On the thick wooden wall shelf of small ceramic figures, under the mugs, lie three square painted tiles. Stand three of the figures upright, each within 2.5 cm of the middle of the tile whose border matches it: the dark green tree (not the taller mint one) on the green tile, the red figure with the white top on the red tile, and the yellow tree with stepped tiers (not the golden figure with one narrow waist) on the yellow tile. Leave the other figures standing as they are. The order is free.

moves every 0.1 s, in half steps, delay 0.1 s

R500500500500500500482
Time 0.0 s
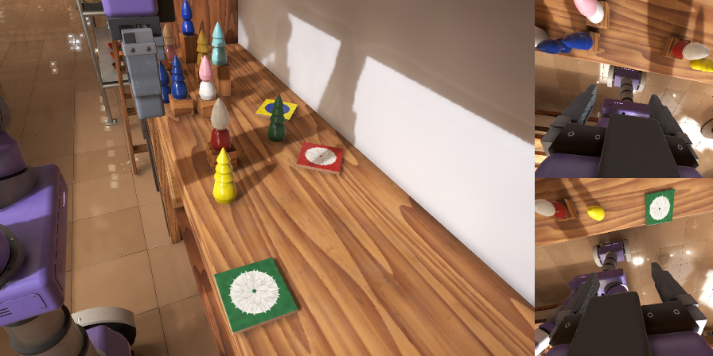C539 R462551347500600500540500408094e402517310 L442564429500600500540500408094e368518429

R501508512502500496500
R504520532504498492500
R507532552507496486500
R512542569511494479500
R514546575515492475500
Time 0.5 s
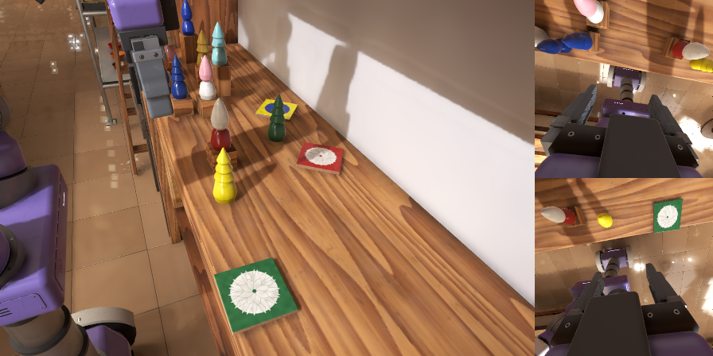C539 R464556355508600504541500409076e401516309 L442564429500600500540500408094e368518429

R512546573516492473500
R512544571516492471500
R514542571516492471500
R514540573516492471500
R514542573516492471500
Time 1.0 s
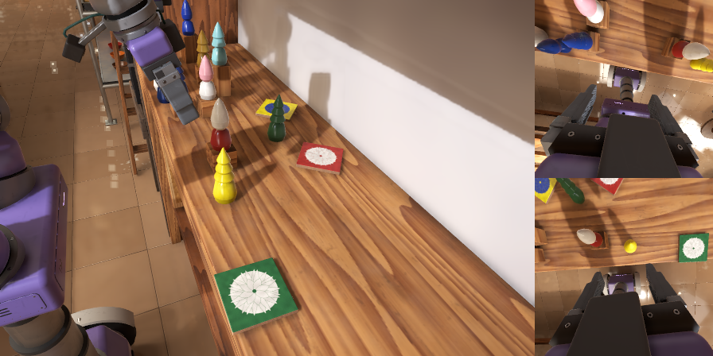C539 R467568375532593519548501413076e398516308 L442564429500600500540500408094e368518429

R512542573516492473500
R512544575516492473500
R510540569513494477500
R507532558511496483500
R504522538507496488500
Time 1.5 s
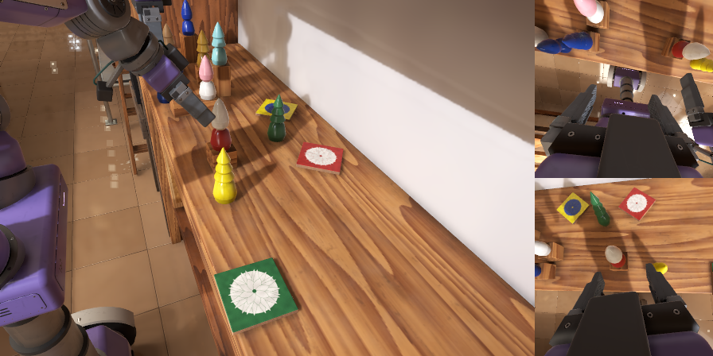C539 R470580394551580533554500416076e401516312 L442564429500600500540500408094e368518429

R503512518504498494500
R502504506
hold
hold
R512516507
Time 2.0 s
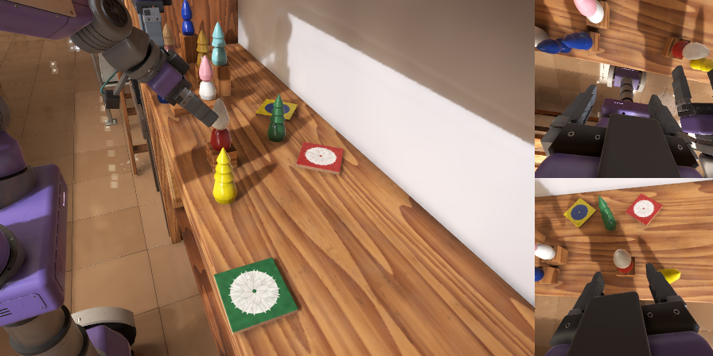C539 R471582398554577535555500416076e403516315 L442564429500600500540500408094e368518429

R523532515
R533544520
R535548522
R531542520
R525534515500500500476
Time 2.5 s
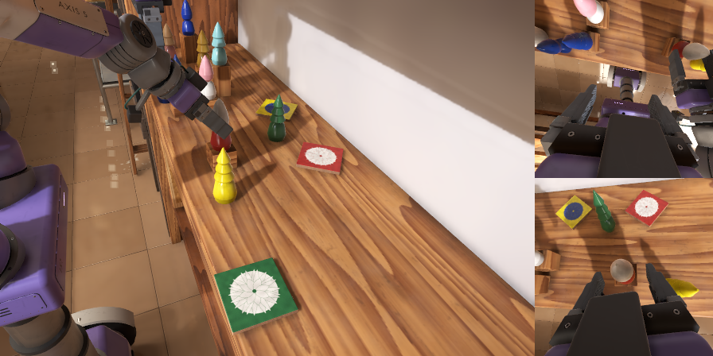C539 R478592403553577535555500416076e410518322 L442564429500600500540500408094e368518429

R517526511
R514518507
R508510504
hold
hold
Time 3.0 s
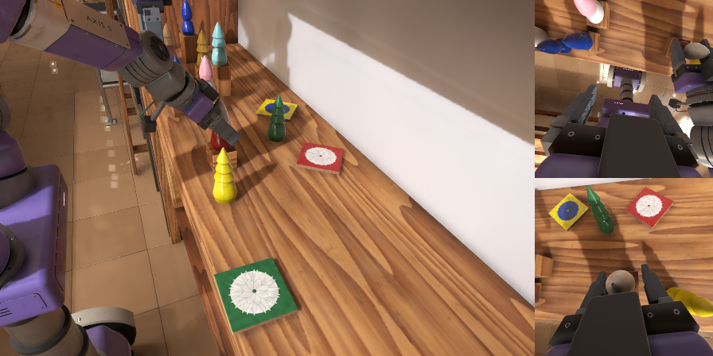C539 R482598405553577535555500416054e415519327 L442564429500600500540500408094e368518429

R498498500500500500460
R498500500500500500460
R500500500500500500462
hold
R500498500
R500484500
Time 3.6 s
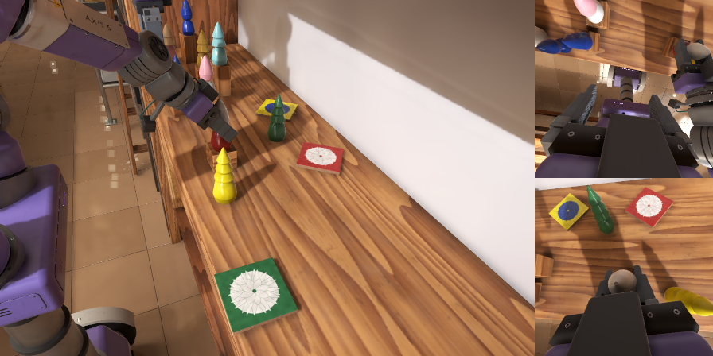C539 R482597405554577535555500416035e415519327 L442564429500600500540500408094e368518429

R500468500
R500464500
R500468500
R500482502
hold
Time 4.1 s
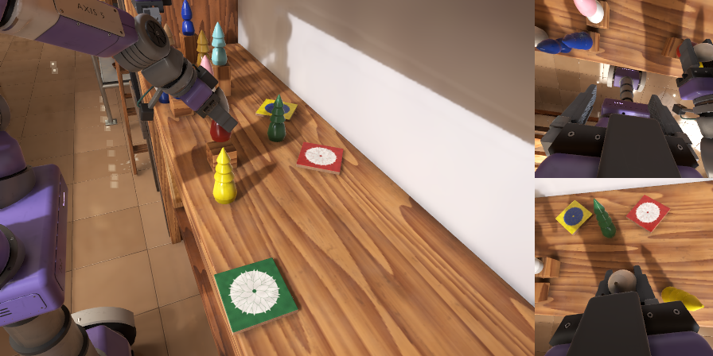C539 R482590405553577535555500416035e413519325 L442564429500600500540500408094e368518429

hold
hold
R526500501
R554500507500502500500
R577502512500504500500
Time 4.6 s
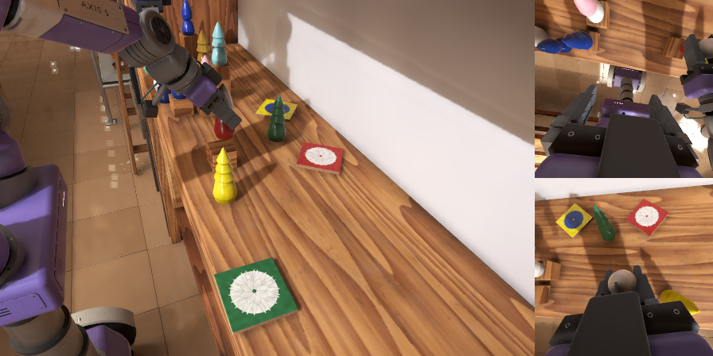C539 R485590406554577535555500416035e414519326 L441564428500600500540500408094e368518429

R593504513500504498500
R599506514500504498500
R599508514500504498500
R599510514500504498500
R599514514500506498500
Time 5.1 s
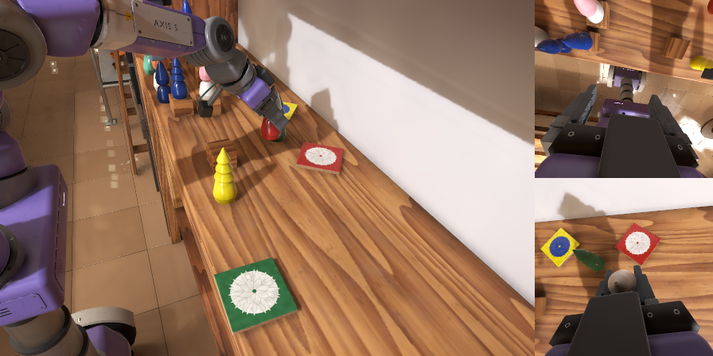C539 R511592410555577533551500414035e429528335 L442564429500600500540500408094e368518429

R599520514
R593526515500504498500
R579536512
R562544509502502498500
R538544506502502498500
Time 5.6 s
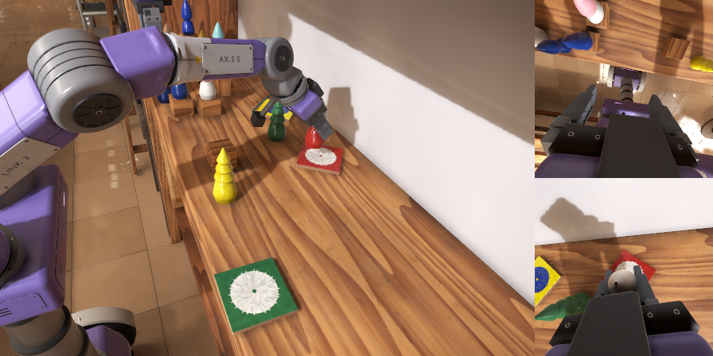C539 R536600413556577531548499412035e444547346 L442564429500600500540500408094e368518429

R518538503500502500500
R504524500
R500512500
R500504500
hold
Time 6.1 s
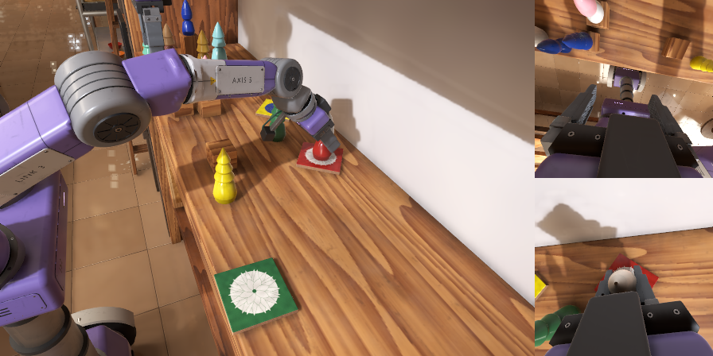C539 R539607414557577530547500412035e448554349 L442564429500600500540500408094e368518429

hold
R498500500500500500540
hold
hold
hold
hold
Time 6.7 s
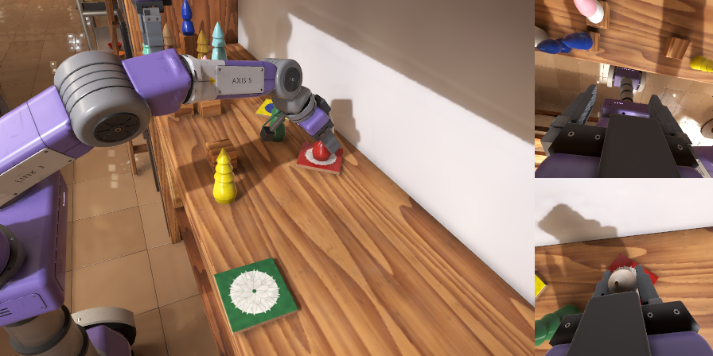C539 R539607414557577530547500412049e448554349 L442564429500600500540500408094e368518429

hold
hold
hold
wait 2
R486482493
R471464486
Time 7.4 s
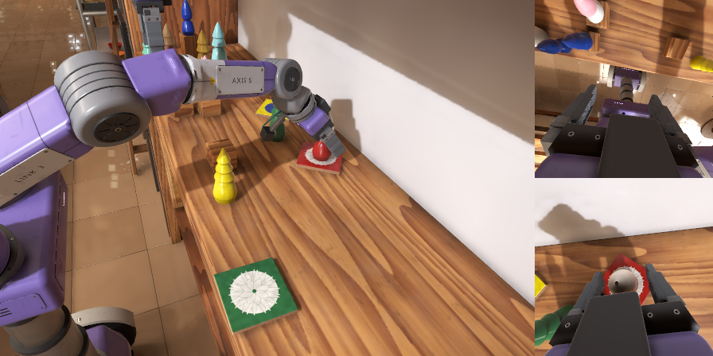C539 R539607413557577530547500412075e448554349 L442564429500600500540500408094e368518429

R453450485500494500500
R439448487498490502500
R424456496496484504500
R413468507496480506500
R409480517496476506500
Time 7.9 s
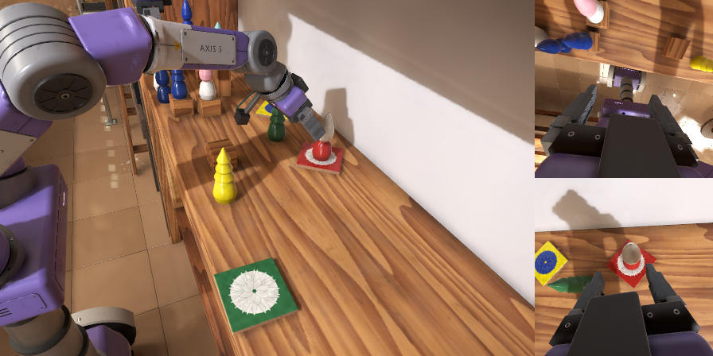C539 R523594411553578534555499417075e439539340 L442564429500600500540500408094e368518429

R410490527496476506500e477474473
R423498546496476506500
R444502561498478506500
R474504563498482506500
R501502552498488504500
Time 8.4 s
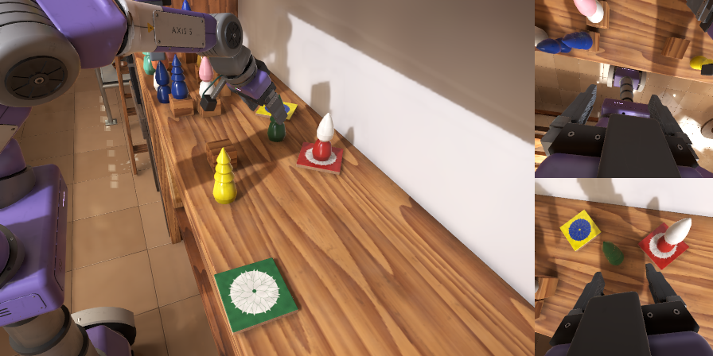C539 R503592422541581542572499430075e435533337 L442564428500600500540500408094e368518429

R508502533
R505500512500498500500
R502498502
hold
hold
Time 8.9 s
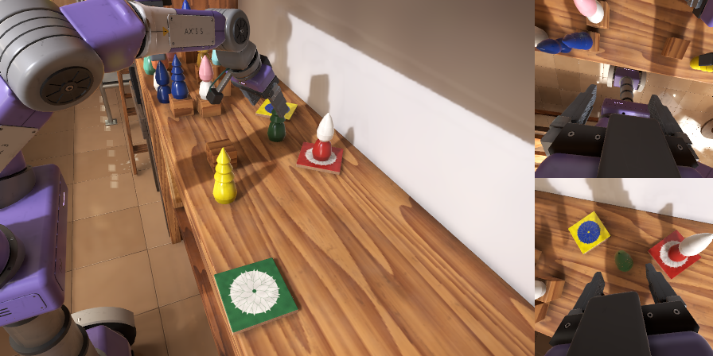C539 R504593428539582543575499433075e438538343 L442564429500600500540500408094e368518429

hold
R508518508
R517534519
R523548525500500502500
R525550527
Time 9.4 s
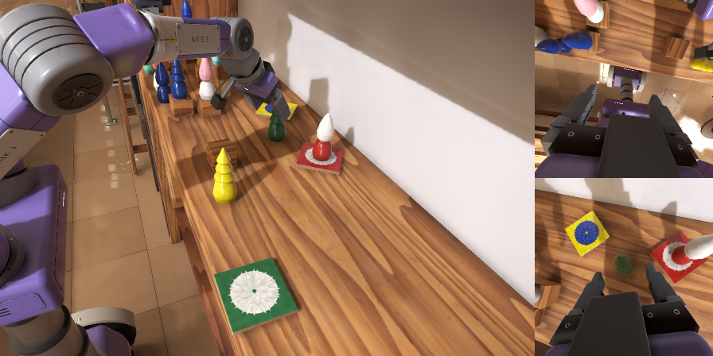C539 R507597431538582543575500433075e439540345 L442564428500600500540500408094e368518429

R523546523502500500500
R519538519502500498477
R513528513
R507520512
R506510506
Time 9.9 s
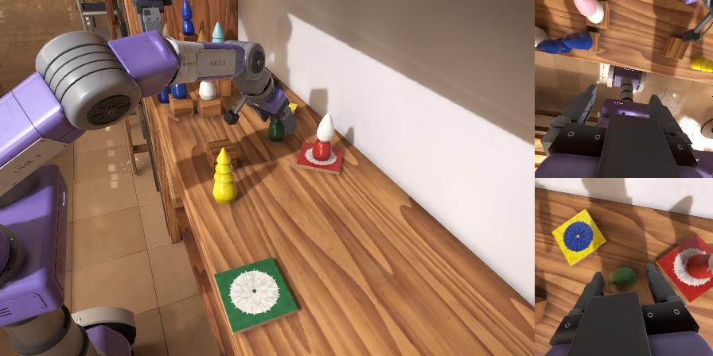C539 R512608436538582543575500433075e444549352 L442564429500600500540500408094e368518429

hold
hold
R500500500500500500460
R500500500500500500460
R500500500500500500460
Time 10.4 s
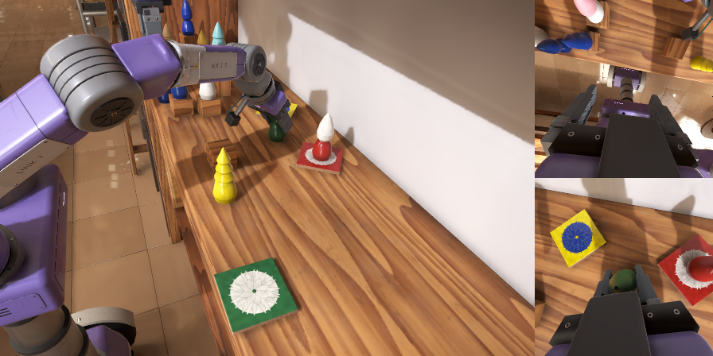C539 R512609437538582543575500433039e444550353 L442564429500600500540500408094e368518429

hold
R500498500
R500484500
R500468500
R500462500
R498470500
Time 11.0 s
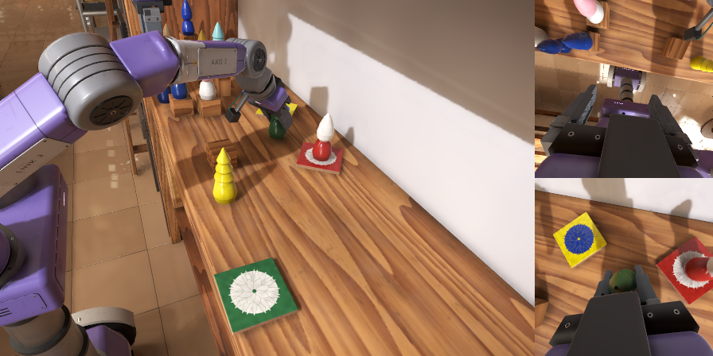C539 R512606436538582543575500433039e444549353 L442564429500600500540500408094e368518429

R500482502
hold
R500500500
hold
R500496496
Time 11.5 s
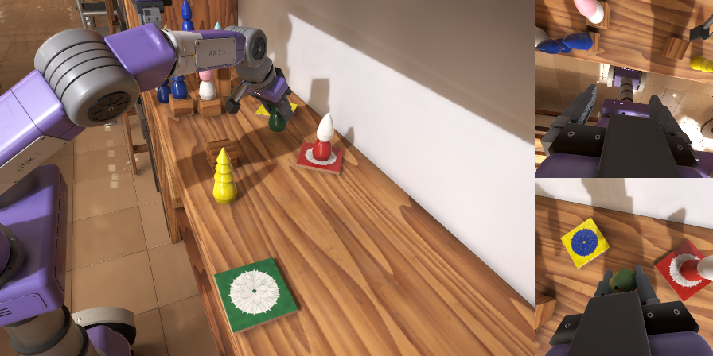C539 R512602437538582543575500433039e443548353 L442564429500600500540500408094e368518429

R501476488500504500500
R498456472500508502500
R495456442500512502500
R493468411500514500500
R492480395500516500500
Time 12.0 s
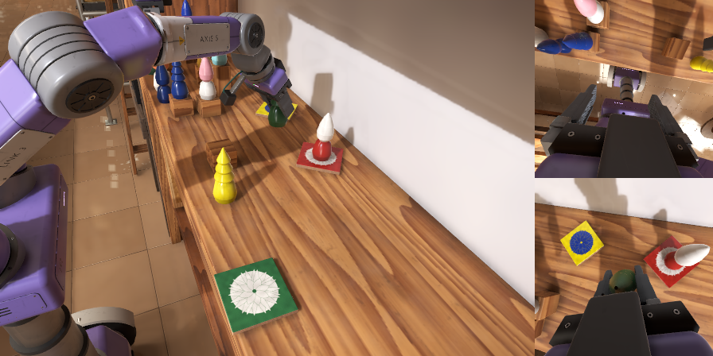C539 R512594427541582540570501428039e440543348 L442564429500600500540500408094e368518429

R492490391498518500500
R492498393498520500500
R492500393500522502500
R490500393500522502500
R490500391498522500500
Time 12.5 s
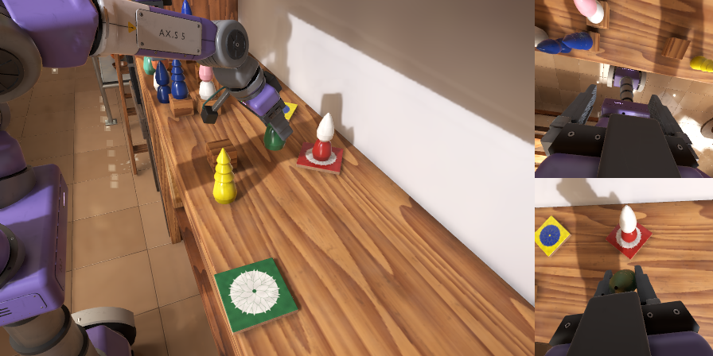C539 R509592398548582532555501417039e430529329 L442564429500600500540500408094e368518429

R492500391498522500500
R492500393500524500500
R492500393500524500500
R492498393500522502500
R490498391500522502500
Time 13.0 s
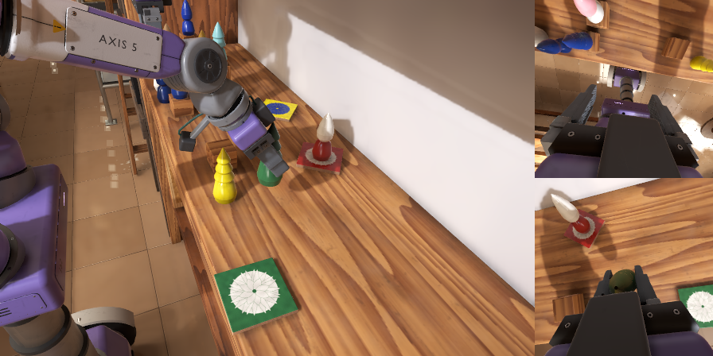C539 R507592368554582521536500407039e418522315 L442564429500600500540500408094e368518429

R490500391498522500500
R490500393498520500500
R490502393500520500500
R490510393500520500500
R492520397500518500500
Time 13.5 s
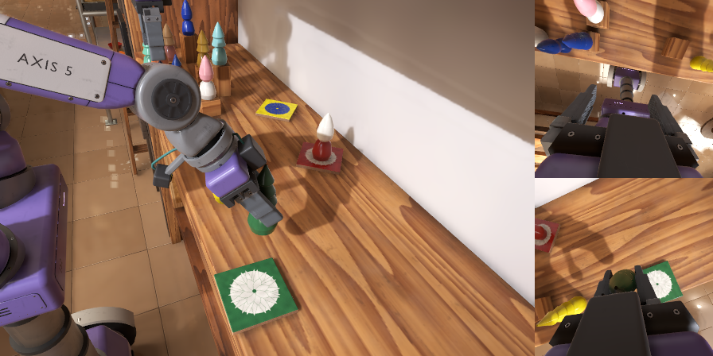C539 R504592338557582510516500401039e407519306 L442564429500600500540500408094e368518429

R493536413500514502500
R493550438498510502500
R498552466498506500500
R499544486
R498530496
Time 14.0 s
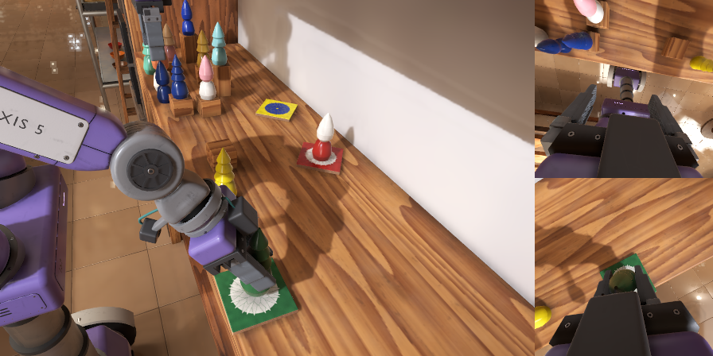C539 R503604320557582504507500400039e405519303 L442564429500600500540500408094e368518429

R500516500
hold
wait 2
R500500500500500500518
hold
hold
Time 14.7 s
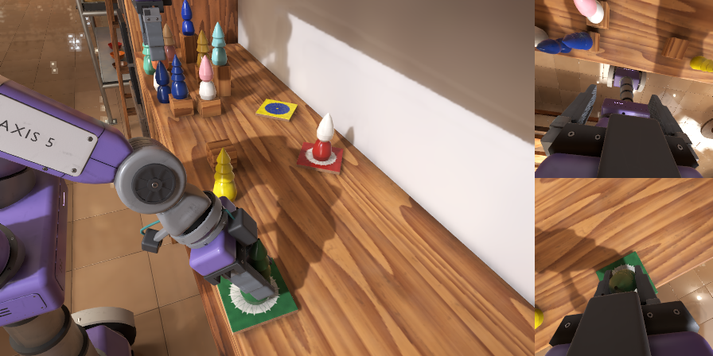C539 R503607320557582504507500400039e407520303 L442564429500600500540500408094e368518429

hold
hold
hold
R490488499500500500520
R474464499
